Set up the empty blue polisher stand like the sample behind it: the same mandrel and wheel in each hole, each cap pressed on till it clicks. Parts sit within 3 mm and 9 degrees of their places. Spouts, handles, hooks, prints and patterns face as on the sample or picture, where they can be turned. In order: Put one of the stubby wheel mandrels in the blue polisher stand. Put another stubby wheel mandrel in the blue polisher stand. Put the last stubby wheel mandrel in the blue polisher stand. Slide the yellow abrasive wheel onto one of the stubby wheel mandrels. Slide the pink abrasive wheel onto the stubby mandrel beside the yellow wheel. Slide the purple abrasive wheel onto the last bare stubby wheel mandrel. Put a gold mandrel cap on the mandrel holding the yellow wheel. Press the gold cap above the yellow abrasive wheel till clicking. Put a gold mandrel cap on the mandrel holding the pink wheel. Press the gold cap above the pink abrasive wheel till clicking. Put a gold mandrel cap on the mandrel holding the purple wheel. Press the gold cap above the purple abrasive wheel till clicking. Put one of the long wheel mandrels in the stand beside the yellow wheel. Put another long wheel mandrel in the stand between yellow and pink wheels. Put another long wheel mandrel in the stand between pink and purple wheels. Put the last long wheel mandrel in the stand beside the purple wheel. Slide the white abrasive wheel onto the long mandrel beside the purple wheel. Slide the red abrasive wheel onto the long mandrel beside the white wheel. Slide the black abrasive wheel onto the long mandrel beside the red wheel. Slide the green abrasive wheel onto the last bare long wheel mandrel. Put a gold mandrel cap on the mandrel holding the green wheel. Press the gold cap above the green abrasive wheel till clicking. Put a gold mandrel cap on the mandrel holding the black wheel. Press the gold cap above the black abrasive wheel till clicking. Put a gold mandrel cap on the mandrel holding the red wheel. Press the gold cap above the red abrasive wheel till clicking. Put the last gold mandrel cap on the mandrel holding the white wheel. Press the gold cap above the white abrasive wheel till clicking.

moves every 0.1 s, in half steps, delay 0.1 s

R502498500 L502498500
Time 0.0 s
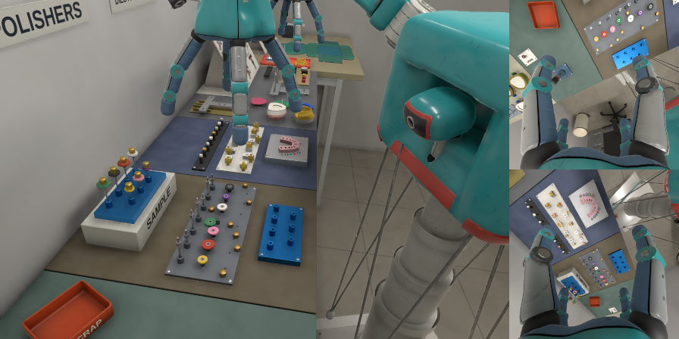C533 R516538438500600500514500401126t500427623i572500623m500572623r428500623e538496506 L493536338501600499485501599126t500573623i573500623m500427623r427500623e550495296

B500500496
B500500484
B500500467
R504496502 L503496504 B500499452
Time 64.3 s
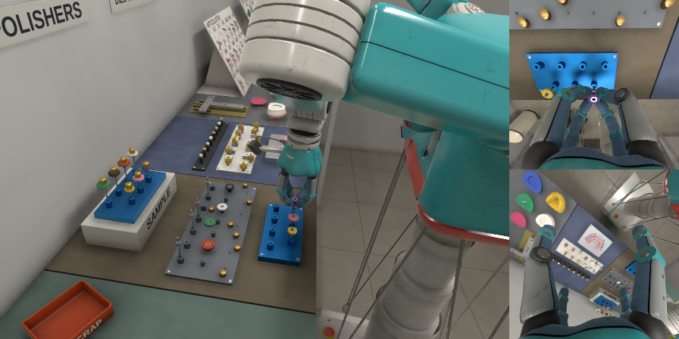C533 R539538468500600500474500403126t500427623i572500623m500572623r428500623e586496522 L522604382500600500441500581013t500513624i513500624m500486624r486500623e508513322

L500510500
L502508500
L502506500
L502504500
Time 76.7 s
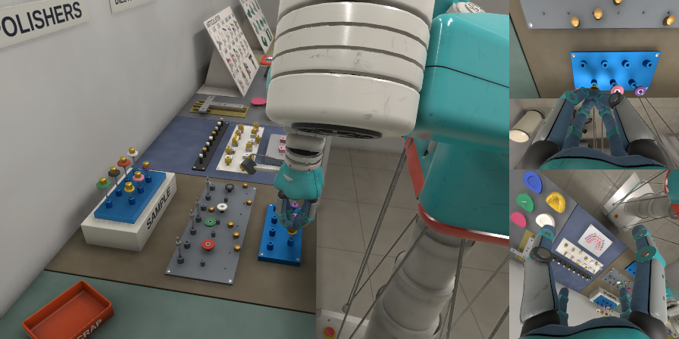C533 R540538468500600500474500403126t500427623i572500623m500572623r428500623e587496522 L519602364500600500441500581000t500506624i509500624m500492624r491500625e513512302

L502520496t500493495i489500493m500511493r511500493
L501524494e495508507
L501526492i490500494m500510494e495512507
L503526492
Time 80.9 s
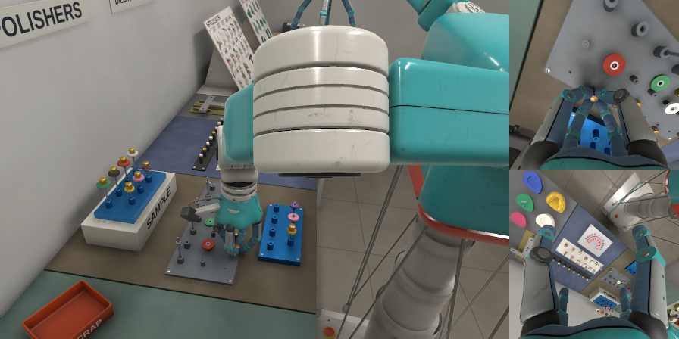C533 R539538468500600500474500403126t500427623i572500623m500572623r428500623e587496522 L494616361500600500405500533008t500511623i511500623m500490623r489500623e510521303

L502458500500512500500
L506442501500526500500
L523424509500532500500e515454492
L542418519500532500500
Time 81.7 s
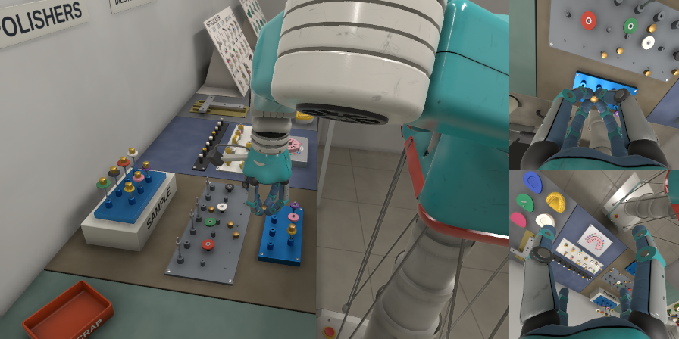C533 R540538468500600500474500403126t500427623i572500623m500572623r428500623e587496522 L508596367500600500422500562008t500511623i511500623m500490623r489500623e513509303

L555512525500532500500
L533514514502530500500e493504523
L516508504500518498500
hold
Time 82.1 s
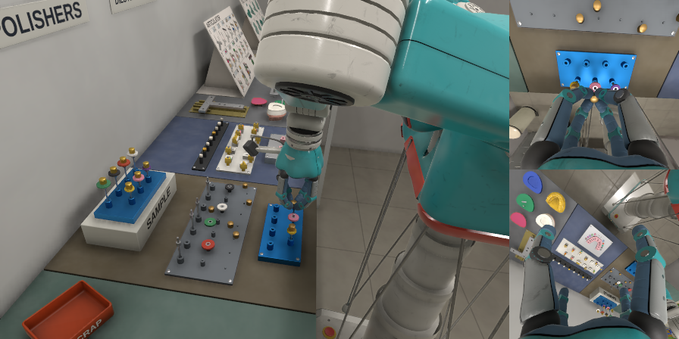C533 R540538468500600500474500403126t500427623i572500623m500572623r428500623e586496522 L520598373499600500436500577008t500511623i511500623m500490623r489500623e511509310

L500498500500502500500
hold
hold
hold
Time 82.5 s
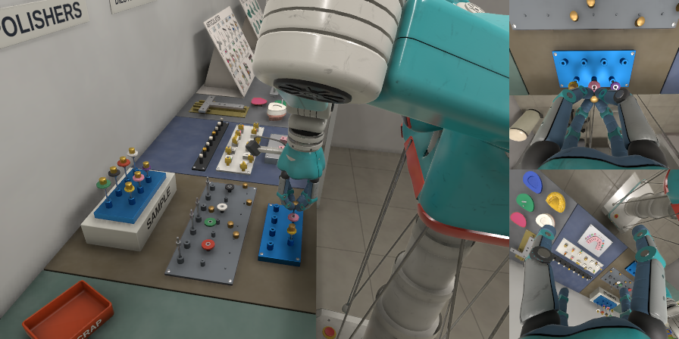C533 R539538468500600500474500403126t500427623i572500623m500572623r428500623e586496522 L521599373500600500441500581008t500511623i511500623m500490623r489500623e511509311

L502500500
L502504500
L502506500
L502506500
L502508498
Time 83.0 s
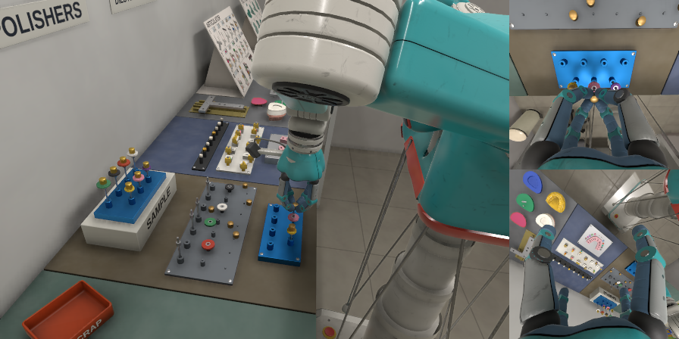C533 R539538468500600500474500403126t500427623i572500623m500572623r428500623e586496522 L521600373500600500441500581008t500511623i511500623m500490623r489500623e510510311

L500508498
L500506500
L502506500
L502508498t500496498i495501498r505501498
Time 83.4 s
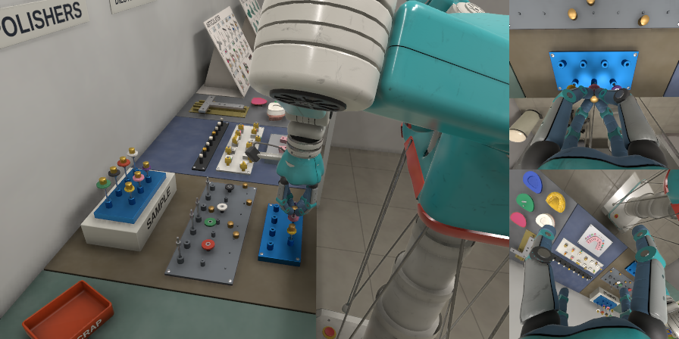C533 R539538468500600500474500403126t500427623i572500623m500572623r428500623e586496522 L521602373500600500441500581008t500511623i511500623m500490623r489500623e510511312

L502508498
L502506500
L502504500
L500502500
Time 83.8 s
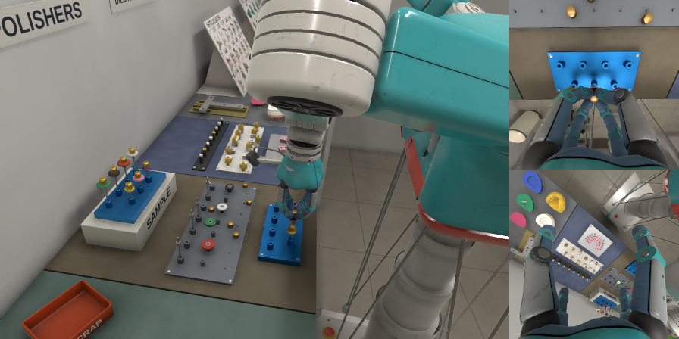C533 R539538468500600500474500403126t500427623i572500623m500572623r428500623e586496522 L521604373500600500441500581008t500511623i511500623m500489623r489500623e509512312

hold
hold
hold
L502498500t500498499i498500499m500502499r502500499
L502500498t500500501i499500500m500501500r501500500
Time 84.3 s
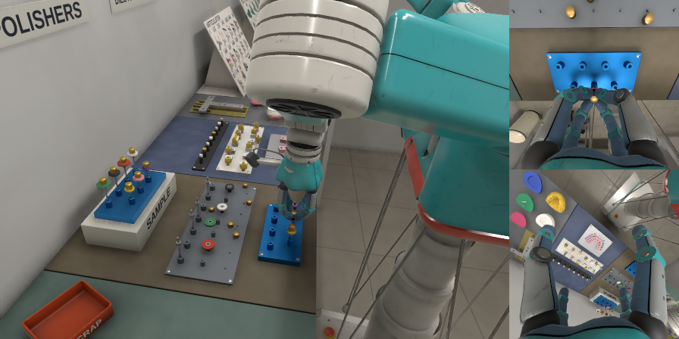C533 R539538468500600500474500403126t500427623i572500623m500572623r428500623e586496522 L521605373500600500441500581008t500511623i511500623m500489623r489500623e509513312

Lt500502500i502500500m500499500r498500500
Lt500503500i503500500m500497500r497500500
Li503500500r497500500
L502498500t500502500
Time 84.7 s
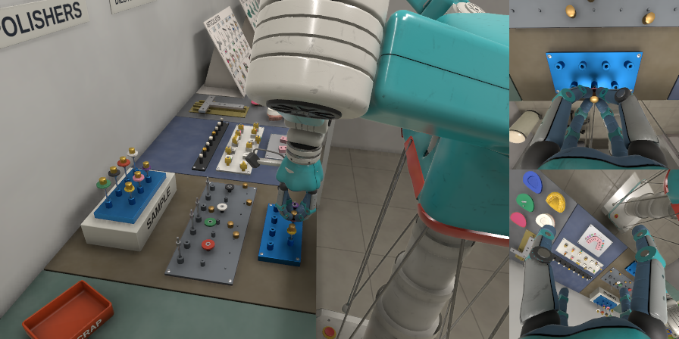C533 R540538468500600500474500403126t500427623i572500623m500572623r428500623e586496522 L521605373500600500441500581012t500513623i513500623m500488623r487500623e509513312

L502496500i502500500m500498500r498500500
L502486500
L500476500t500495500i495500500m500505500r505500500
L500480500
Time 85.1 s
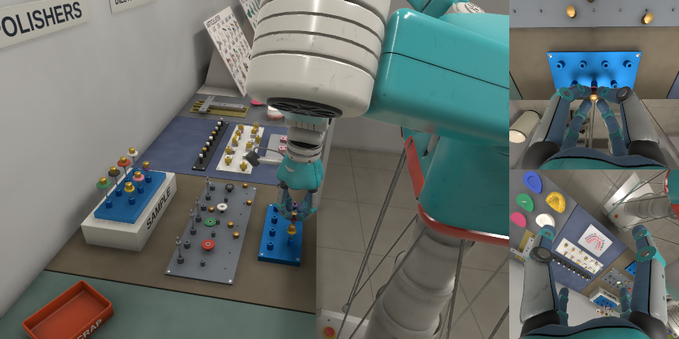C533 R539538468500600500474500403126t500427623i572500623m500572623r428500623e586496522 L521603373500600500441500581015t500514623i515500623m500486623r485500623e509512312

Lt500495500i494500500r506500500
Lt500495499i494500499m500506499r506500499
L502500498t500495500i494500500m500506500r506500500
L502504498t500495500i494500500r506500500
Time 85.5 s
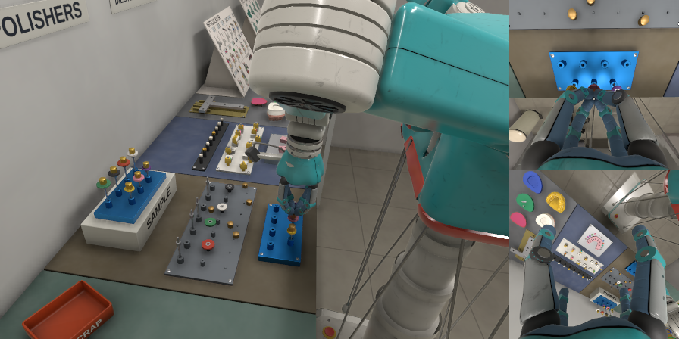C533 R539538468500600500474500403126t500427623i572500623m500572623r428500623e586496522 L521602373500600500441500581003t500508623i509500624m500491623r491500624e510511312

L502508498t500495499i494500499m500505499r506500499
L500512496t500495497i492500495m500508495r508500495
L501520494t500494495i489500493m500511493r511500493
L501524494m500510494
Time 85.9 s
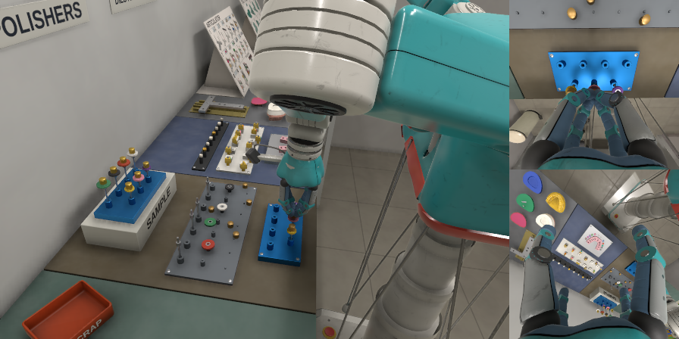C533 R540537468500600500474500403126t500427623i572500623m500572623r428500623e586496522 L521603373499600500441500581001t500507624i507500624m500493624r493500625e510512312

L503526494
L503524494t500494497
hold
hold
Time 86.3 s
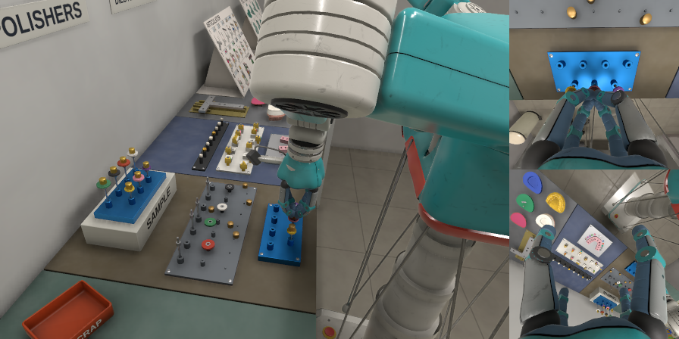C533 R540538468500600500474500403126t500427623i572500623m500572623r428500623e587496522 L521603373499600500441499581001t500507623i507500623m500493623r493500624e510512311

L500510498
L500496500t500495498i492500496m500507496r508500496
L500484502t500498499i497500499m500503499r503500499
L497472506500498500500t500501500i501500500m500499500r499500500e506480503
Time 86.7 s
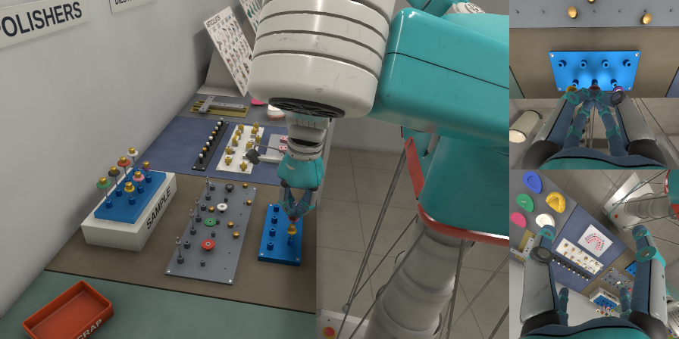C533 R539538468500600500474500403126t500427623i572500623m500572623r428500623e587496522 L521603373500600500441500581000t500507623i507500624m500493623r493500624e510512311

L489466521500492500500t500510500i509500500m500491500r491500500
L477470542500484500500t500509500i509500499m500491499r491500499
L460482566500482500500
L448492582500480500500
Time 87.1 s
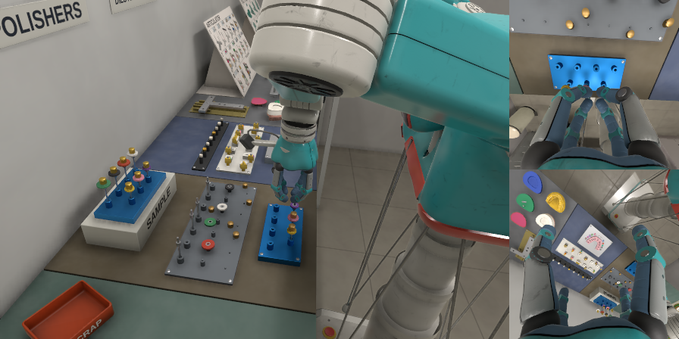C533 R540537468500600500474500403126t500427623i572500623m500572623r428500623e586496522 L517597379500600499435500576015t500515623i514500623m500486623r486500623e510509314

L445496590502480500500
L445498592502480500500
L445504590500482500500
L448516584500482502500
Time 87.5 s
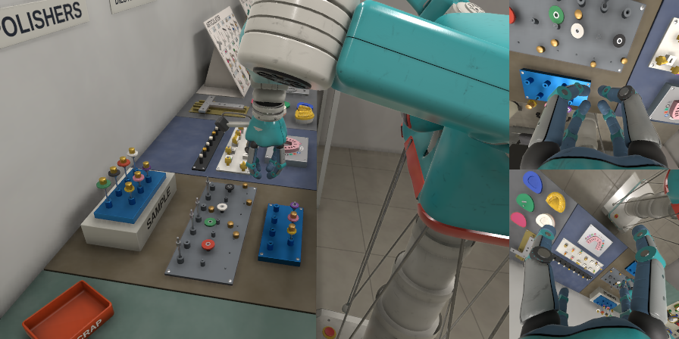C533 R540538468500600500474500403126t500427623i572500623m500572623r428500623e586496522 L505597399500600500424500566020t500517623i517500623m500484623r483500623e508513330

L460536566502480502500
L475552541502480502500
L488548519500480500500
L495534505500482500500
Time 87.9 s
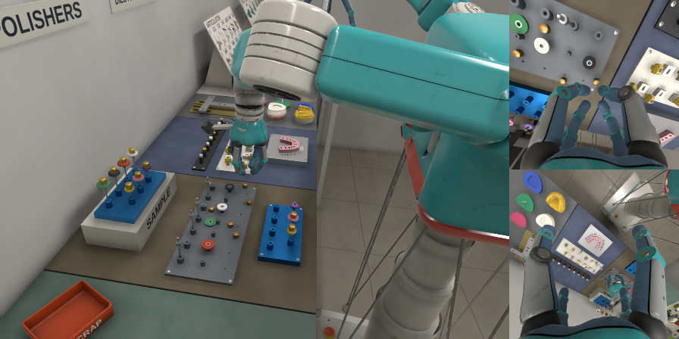C533 R539538468500600500474500403126t500427623i572500623m500572623r428500623e586496522 L497606411500600499416500554020t500517623i517500623m500483623r483500623e508522345

L500516500502490502500
L502502498502496502500
hold
hold
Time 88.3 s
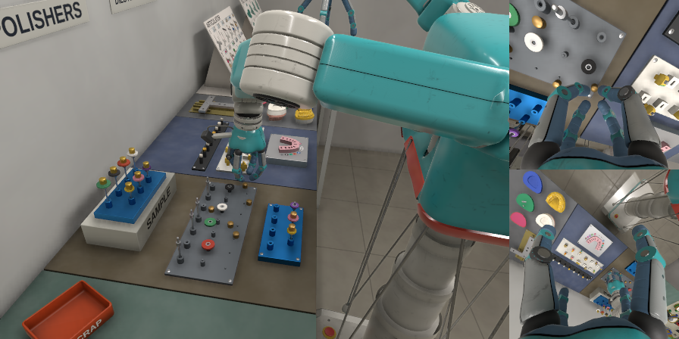C533 R539538468500600500474500403126t500427623i572500623m500572623r428500623e586496522 L497609411500600500412500548020t500517623i517500623m500483623r483500623e508525346

L500498500
hold
hold
hold
L502510500
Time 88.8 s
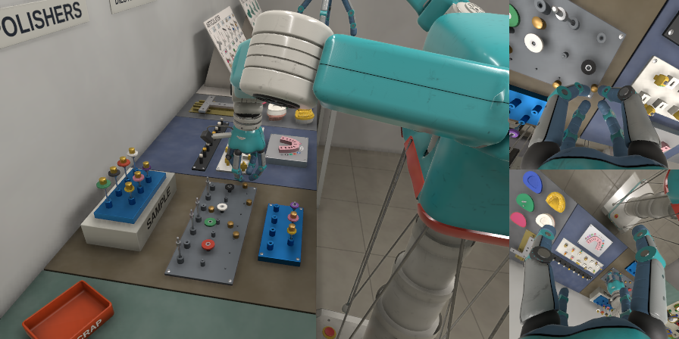C533 R539538468500600500474500403126t500427623i572500623m500572623r428500623e587496522 L496609411500600500412500548020t500517623i517500623m500483623r483500623e508525346

L500524500
L500528500
L500524498e501510506
L502516498
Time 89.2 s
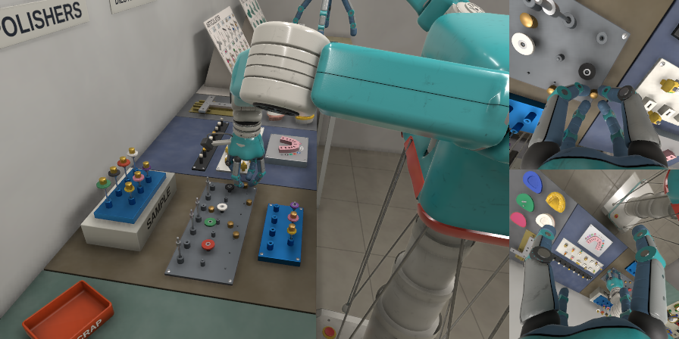C533 R539538468500600500474500403126t500427623i572500623m500572623r428500623e587496522 L496615412500600500412500548020t500517623i517500623m500483623r483500623e507528347

L502506500t500495500i496500500m500503500r504500500
Li495500500m500504500r505500500
Lt500494500m500504500r505500500
Lt500494500i495500500m500505500r505500500
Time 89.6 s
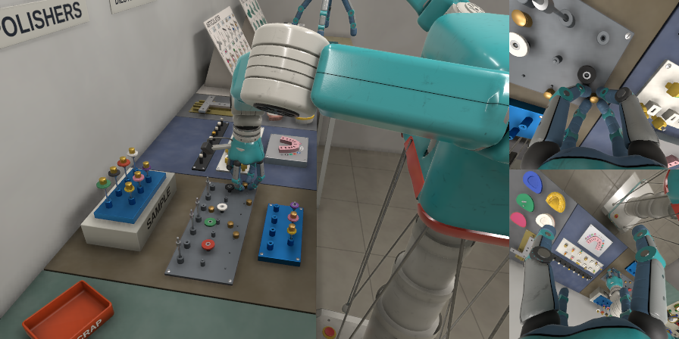C533 R539538468500600500474500403126t500427623i572500623m500572623r428500623e587496522 L496616412500600500412500548013t500513623i514500623m500486623r486500623e508529348

Lt500495500i495500500m500505500r505500500
Lt500499500i495500500m500501500r506500500
Lt500497498i497500498m500503498r503500498
L502496500t500495497i494500497m500506497r506500496
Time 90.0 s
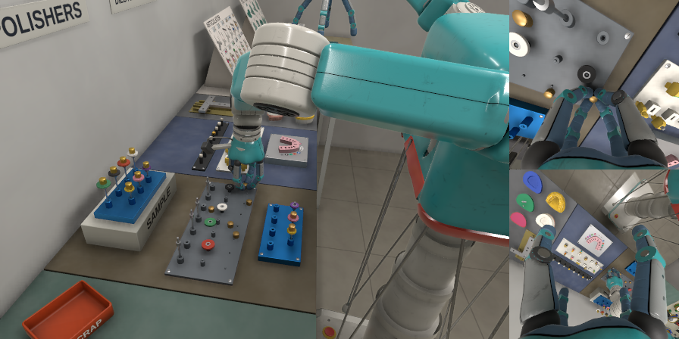C533 R540538468500600500474500403126t500427623i572500623m500572623r428500623e586496522 L496616412500600500412500548009t500510624i511500624m500487624r489500625e508528348

L502488500
L502476500500502500500i495500497
L502460498500508500500
L504444497500516500500
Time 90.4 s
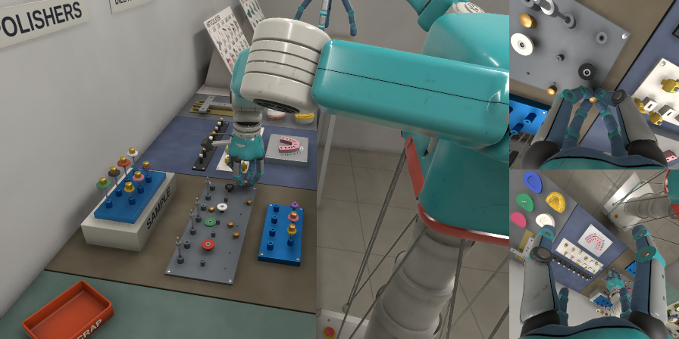C533 R539538468500600500474500403126t500427623i572500623m500572623r428500623e586496522 L496613412500600500413500549008t500509623i511500623m500488623r489500623e508527348

L514426486500520500500
L528418469500520500500
L547438447500518500500
L565468429500518500500
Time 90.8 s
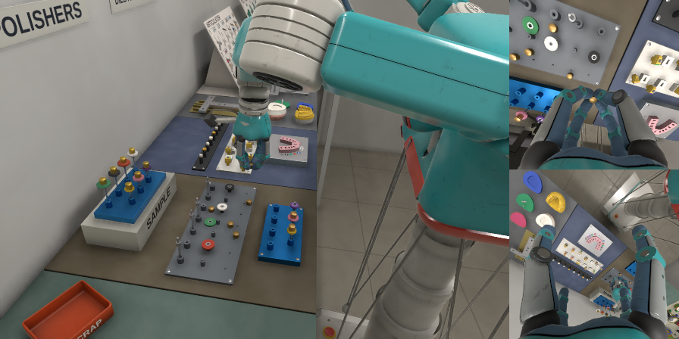C533 R539538468500600500474500403126t500427623i572500623m500572623r428500623e586496522 L500598407499600500421500561008t500509623i511500623m500488623r489500623e508518342

L572488420498520500500
L570496420498520500500
L565502427500518498500
L556506438500518498500e507486461
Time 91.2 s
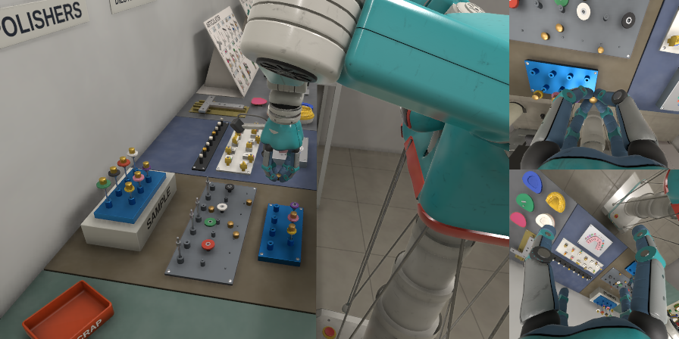C533 R539538468500600500474500403126t500427623i572500623m500572623r428500623e587496522 L515596390499600500430500572008t500509623i511500623m500488623r489500623e508510327

L539512458498520500500e503494478
L523514477498518500500
L511508491500512500500
L502500496500504500500
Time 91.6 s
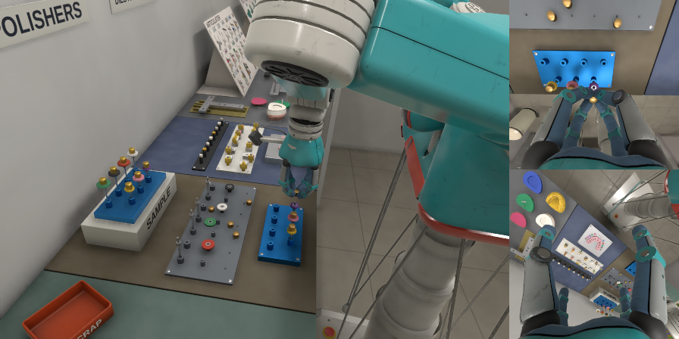C533 R540538468500600500474500403126t500427623i572500623m500572623r428500623e587496522 L522599382500600500440500580008t500509623i511500623m500488623r489500623e509509321

L502498500
L502498500
hold
hold
L500500500
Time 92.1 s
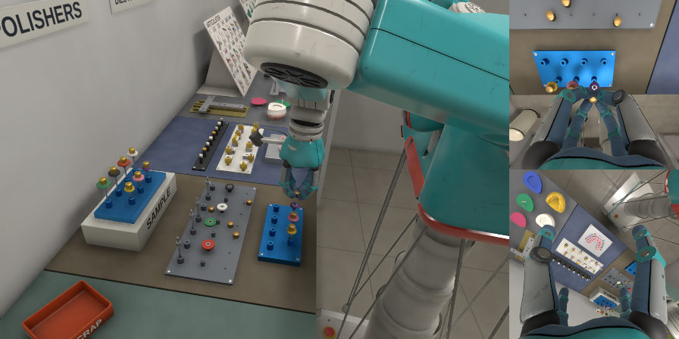C533 R539538468500600500474500403126t500427623i572500623m500572623r428500623e587496522 L522599382500600500441500581008t500509623i511500623m500488623r489500623e509509321

L500504502
L502508504
L502508502
L500508500
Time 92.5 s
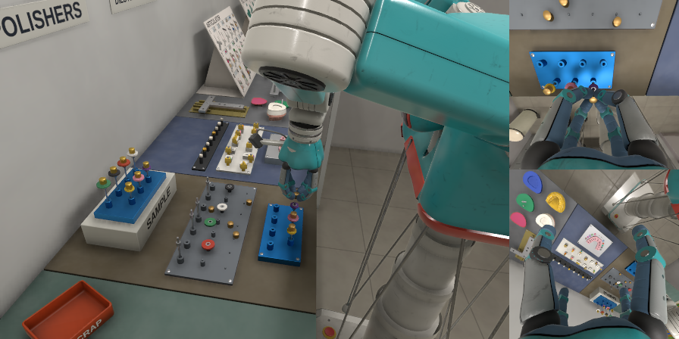C533 R539538468500600500474500403126t500427623i572500623m500572623r428500623e587496522 L522600383500600500441500581008t500509623i511500623m500488623r489500623e509510321

L500508498
L502510498
L502510500
L502508500
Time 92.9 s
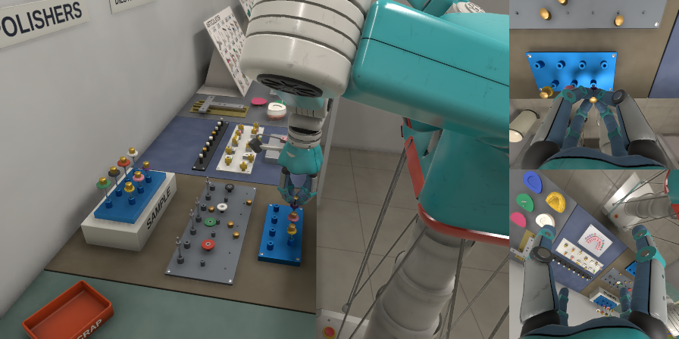C533 R539538468500600500474500403126t500427623i572500623m500572623r428500623e587496522 L522603383500600500441500581008t500509623i511500623m500488623r489500623e508512322

L502504500i496499498m500507497r505499498
L502502500
hold
L500498498
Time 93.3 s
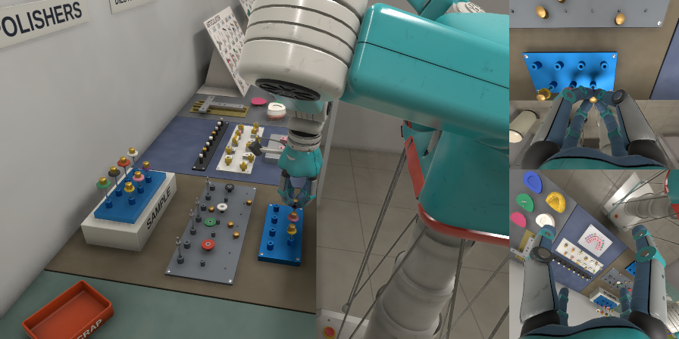C533 R539538468500600500474500403126t500427623i572500623m500572623r428500623e587496522 L522604383500600500441500581008t500509623i511500623m500488623r489500623e508513323

L500498498
hold
Lt500497499i497499499m500505498r504499498
L502498500t500499500i499500500m500501500r501500500
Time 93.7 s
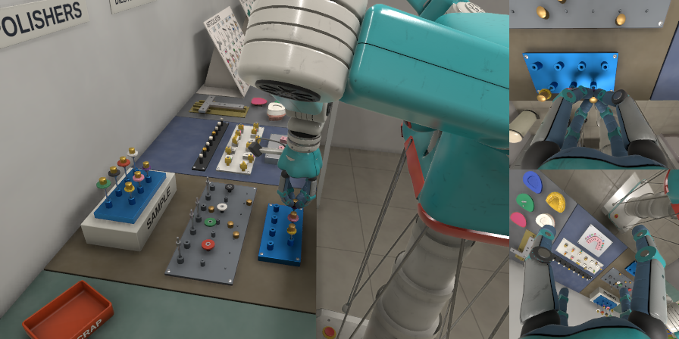C533 R539538468500600500474500403126t500427623i572500623m500572623r428500623e587496522 L522605383500600500441500581008t500509623i511500623m500488623r489500623e508513322

L502500500t500501500i501500500m500499500r499500500
Lt500502500i502500500m500498500r497500500
Lt500504500i504500500m500496500r496500500
Li504500500
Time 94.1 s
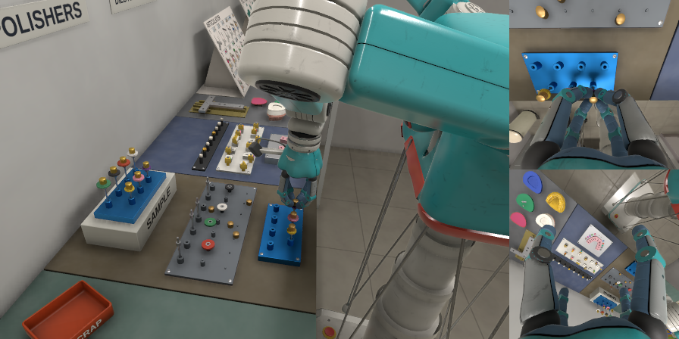C533 R540538468500600500474500403126t500427623i572500623m500572623r428500623e587496522 L522605383500600500441500581011t500511624i512500623m500486624r487500624e508513322

Lt500504500i502500500m500498500r498500500
Lm500501500
hold
hold
hold
